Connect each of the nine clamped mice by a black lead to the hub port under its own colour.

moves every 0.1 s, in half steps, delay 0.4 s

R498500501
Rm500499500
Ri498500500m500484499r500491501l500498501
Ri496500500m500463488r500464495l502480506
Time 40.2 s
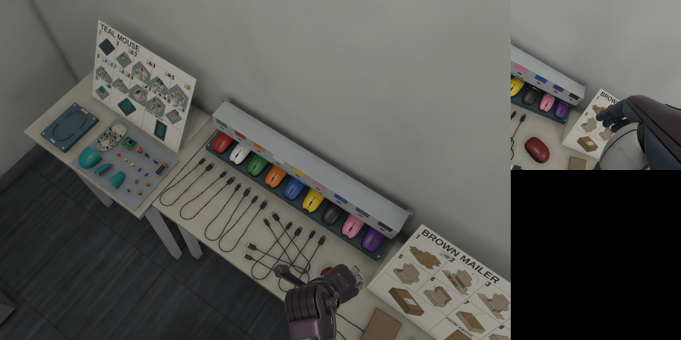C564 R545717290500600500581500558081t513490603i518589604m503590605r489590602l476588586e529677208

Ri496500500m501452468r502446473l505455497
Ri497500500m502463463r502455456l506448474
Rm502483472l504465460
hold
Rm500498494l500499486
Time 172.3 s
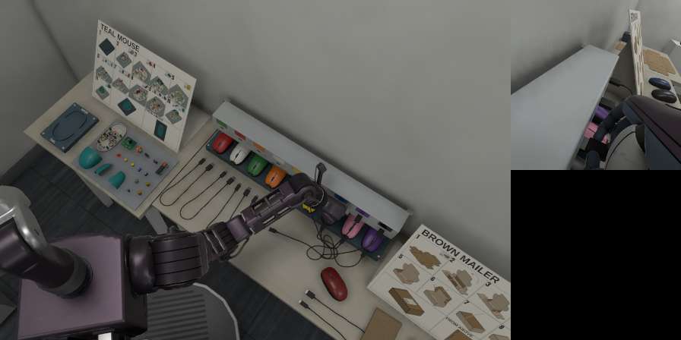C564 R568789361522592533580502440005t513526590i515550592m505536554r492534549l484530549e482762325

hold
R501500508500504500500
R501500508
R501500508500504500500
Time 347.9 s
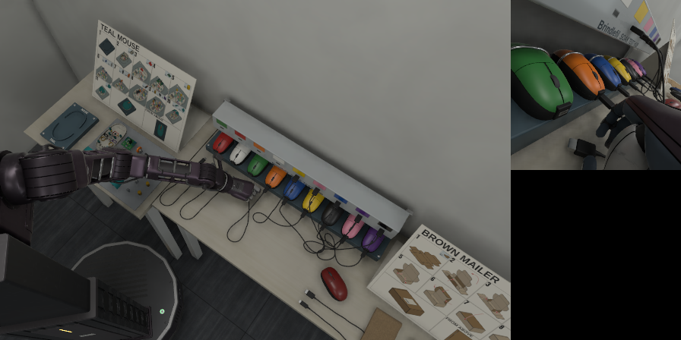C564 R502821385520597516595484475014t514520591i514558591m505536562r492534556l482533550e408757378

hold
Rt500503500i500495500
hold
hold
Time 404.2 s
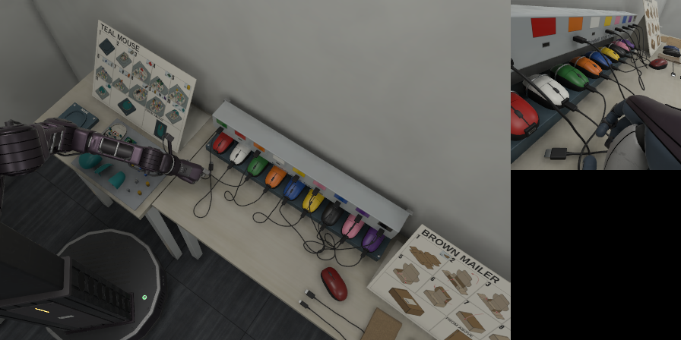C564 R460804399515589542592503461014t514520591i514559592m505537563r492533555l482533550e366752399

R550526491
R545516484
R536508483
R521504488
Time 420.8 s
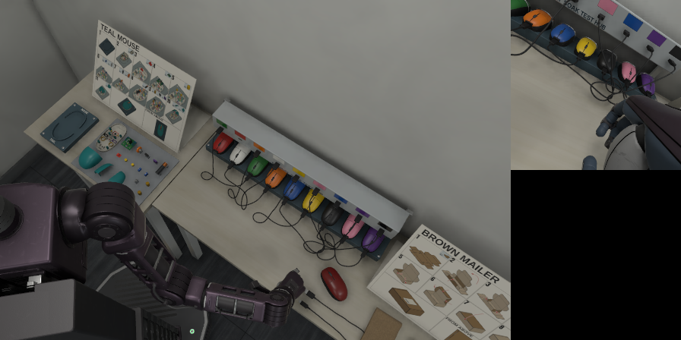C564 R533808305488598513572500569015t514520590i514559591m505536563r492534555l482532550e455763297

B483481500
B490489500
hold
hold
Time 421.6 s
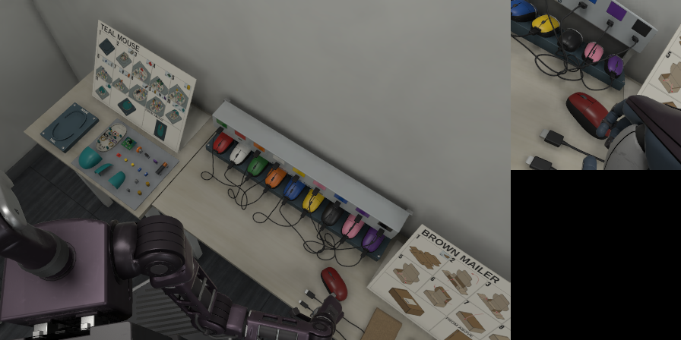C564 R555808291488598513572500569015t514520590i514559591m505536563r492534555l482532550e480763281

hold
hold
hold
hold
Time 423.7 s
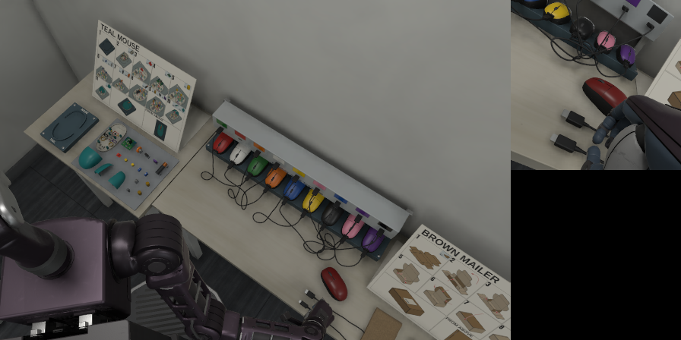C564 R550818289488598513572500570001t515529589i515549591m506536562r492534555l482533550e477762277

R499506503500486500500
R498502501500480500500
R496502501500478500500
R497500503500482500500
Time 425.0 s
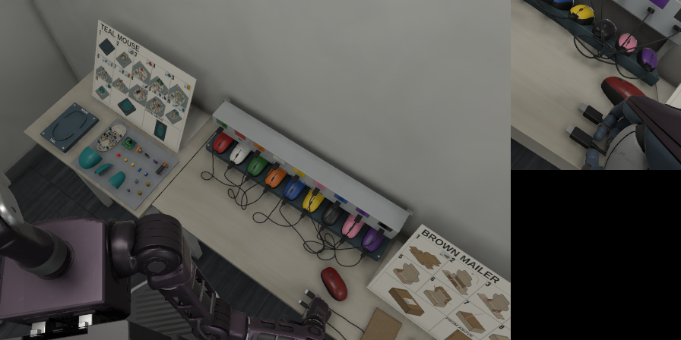C564 R549824291486598510560500580004t515527590i515552591m506536562r492534555l482533550e481761276

Ri501495500
Rt500503500i501495499
Rt500504500
Rt500500499i500499499
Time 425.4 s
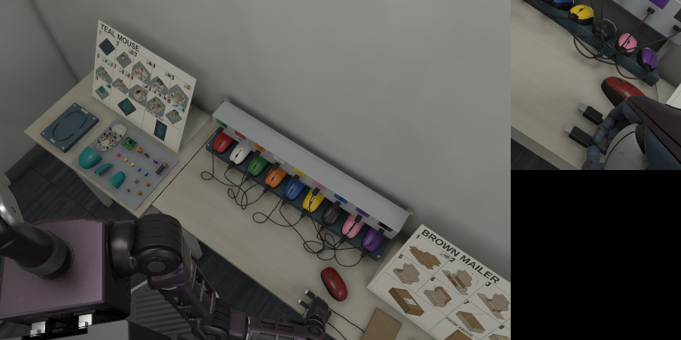C564 R549824291486598510560500580000t515531590i515547592m506536562r492534555l482533550e481761276

Rt500503498i500496497m500500499r500500499l501500499
Rt500504497i500494496m500500497r500500497l501500498
hold
R498502501504500505500m500500497l500500498
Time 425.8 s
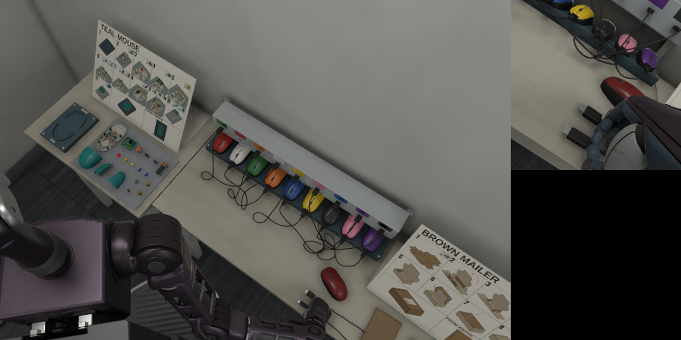C564 R549824291486598510560500580000t515532591i517544592m506536562r492534555l482533550e481761276

R498502501512500515500m500500497r500500498l500500498e534484488
R498502501517500526500i501495498r500500498
R498502501521500531500m500500497r500500498l500500498e568462482
R498500501517500526500r500500498
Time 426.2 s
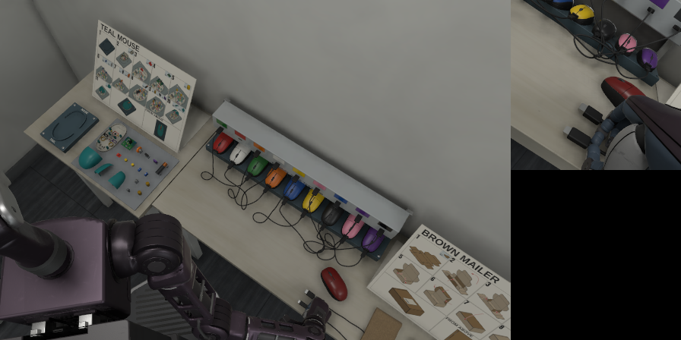C564 R549824291486598510560500580000t515532590i516543591m506536560r492534553l482533549e481761276

Rm500500498l500501498
Rm500501498r500501498
hold
Rl500501499
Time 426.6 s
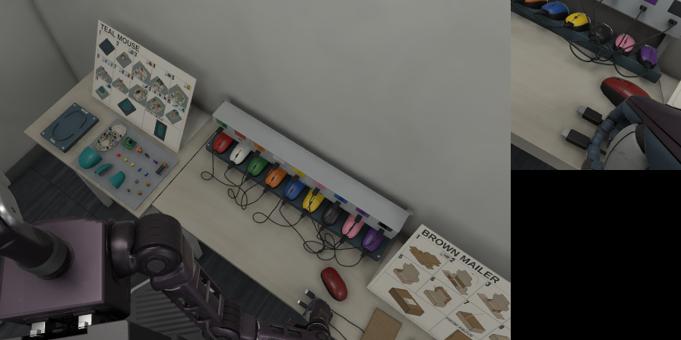C564 R549824291473594520560500580000t515532590i516543591m506536557r492534551l482533546e489757274

Rr500501499
hold
R492492503
R486486509500502500500e473508484
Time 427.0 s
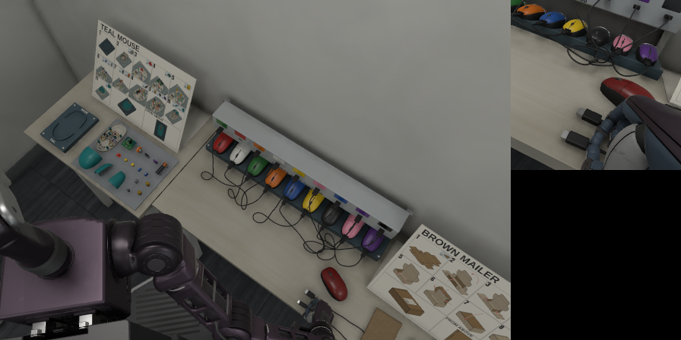C564 R548824291467592524560501580000t515532590i516543592m506537554r492534549l482534545e493754274

R473484520500506500500t500504498i501496497e452512477
R463488528500508500500t500503499i501497498m500500501r500500501l500499501e440514474
R454492533502510499500m500500502e437512478
R456494532502508499500i500497498r500500502e443508477
R460494531502508499500m500499502l501500501e450504479
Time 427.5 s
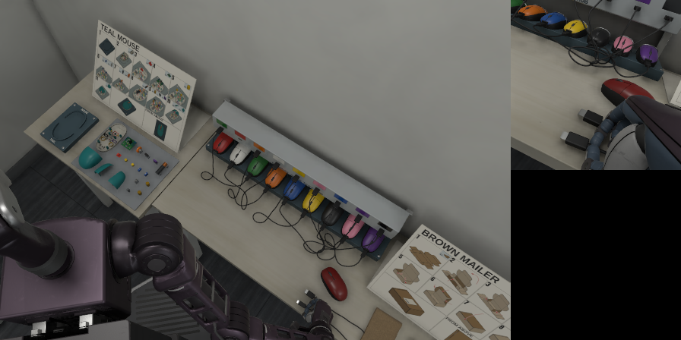C564 R548823292467592524560501580000t515532590i516543592m506537554r492535548l482535544e491755273

R466496525500506500500e461504484
R478496516
Rr500499501
hold
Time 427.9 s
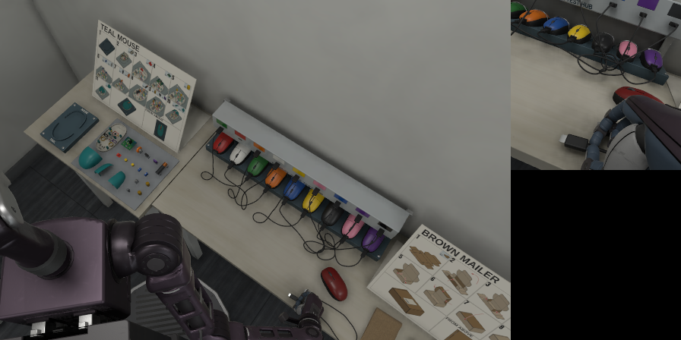C564 R540821297469591526564501576000t515532591i517543592m506537556r492535549l482534545e479757268

hold
Re507492489
Re514476468
Re525460449
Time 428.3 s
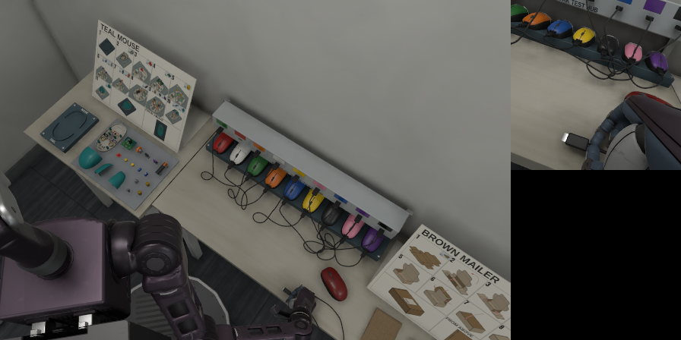C564 R536820300469592526566501575000t515532591i516543592m506536557r492535550l482534545e474758266

Re533450444
Re540448450
Re542448458
Re545450465
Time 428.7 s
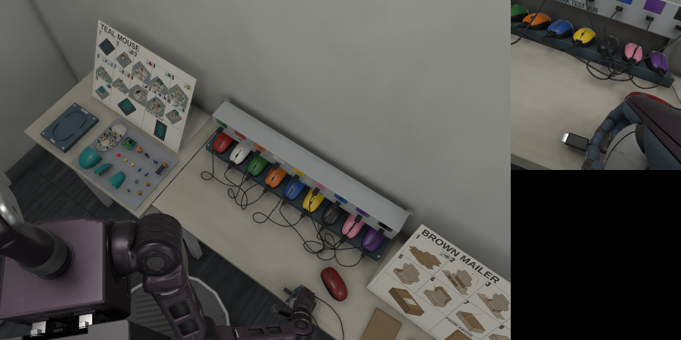C564 R536820301469591526566501575000t515532591i516543592m506536557r492534551l482534546e475756264

Re547450471
Re548452479
Re549454487
R492494513500508500500
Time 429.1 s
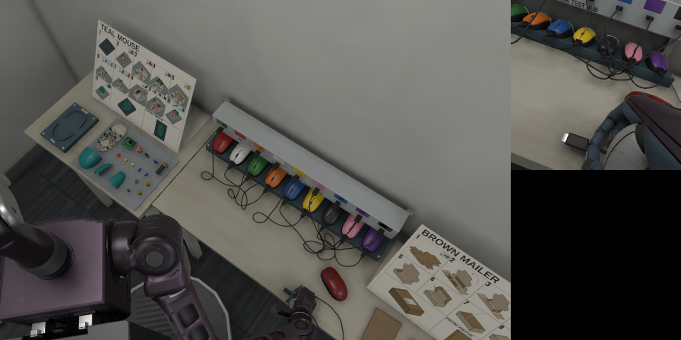C564 R536820300469591526566501575000t515532591i516543592m506536557r492534551l482534546e482747254

R482488532500520500500
R468482554502530499500
R461476563501534497500
R456474568504536499500e559442500
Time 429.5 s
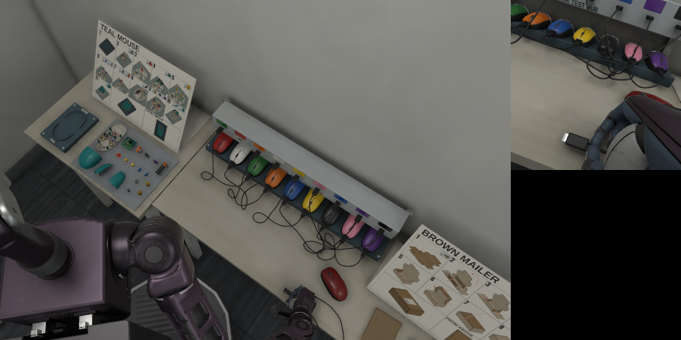C564 R536821300469591526566501575000t515532591i516543592m506536557r492534551l482534546e490738249

R454478563502532499500t500504498e549460506
R450486556498526501500i501496498r499501499e527486510
R448488550498520501500t500505498i501495497m500501499e515502512
R441482557500522500500r500501498l500500499e512510517
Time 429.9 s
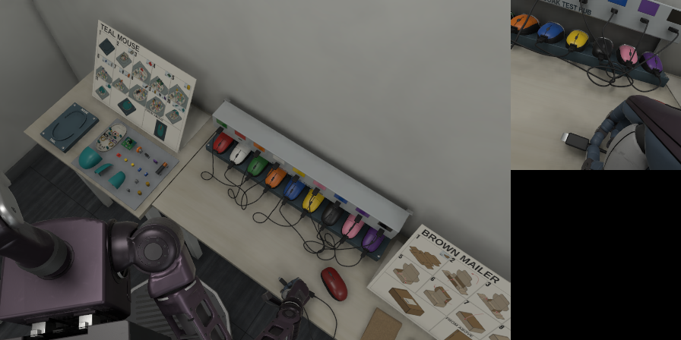C564 R532818308474592531577500563000t515532591i516543592m506536557r492534551l482534546e493731246

R437480567500524500500m500501498e505526521
R443482562500522500500
R455488548500516500500
R473492526500510500500
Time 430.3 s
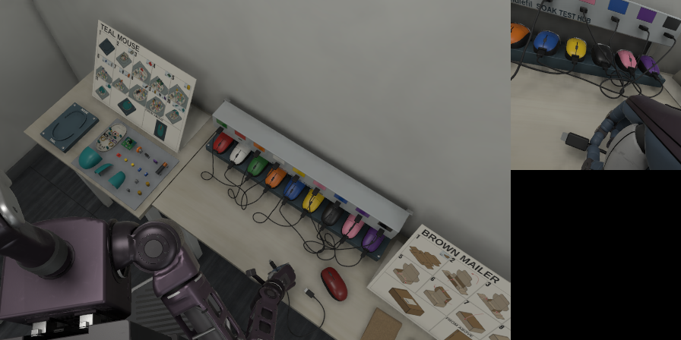C564 R523815319480591535587500549000t515532591i516543592m506537557r491535550l482534546e501726248

Rt500504498i501496498
Rt500503498i501497498m500500501
Rr500500501l500500501
R499500503t500503499m500499502
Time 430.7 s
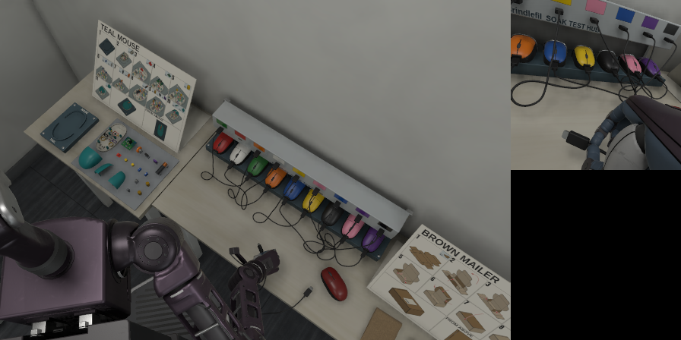C564 R513812330485591538593500536000t515532591i516543592m506538555r492535549l482534545e501731251

Rr500499501
hold
B501501500
B502502500
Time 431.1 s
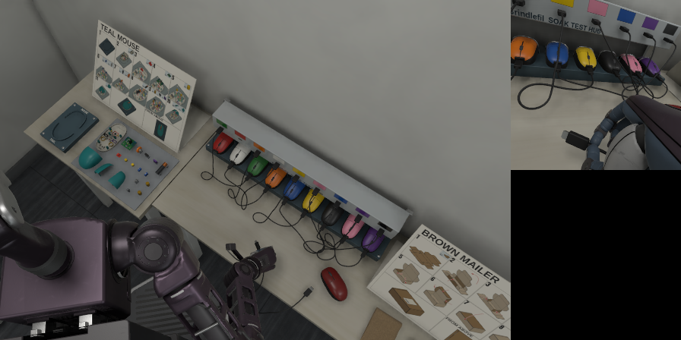C564 R512811331486591538594501534000t515532590i516543592m506538555r492535549l482534545e500732252

B503503500
B504505500
B505506500
B506507500
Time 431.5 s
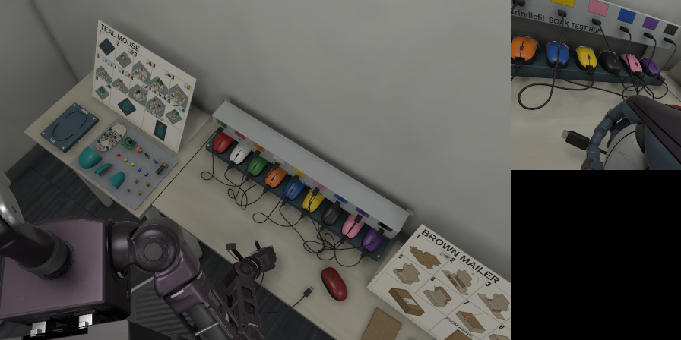C564 R512811331486591538594501534000t515532591i516543592m506537557r492535550l482534545e500732252

Rr500500501 B506507500
B507508500
B507508501
B507508501
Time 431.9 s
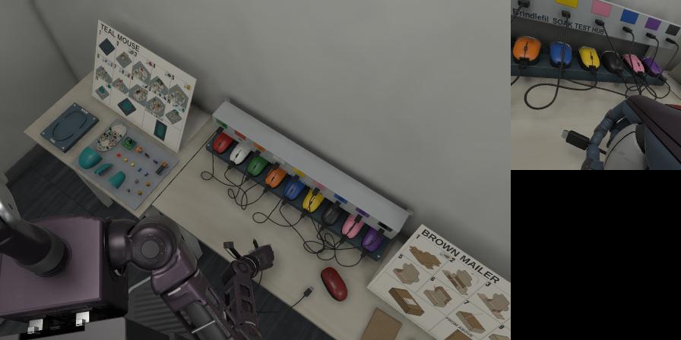C564 R510811333486591538594501534000t515532591i516543592m506537557r492535550l482534545e498732253

B507508500
B507508500
B507507500
B506506500
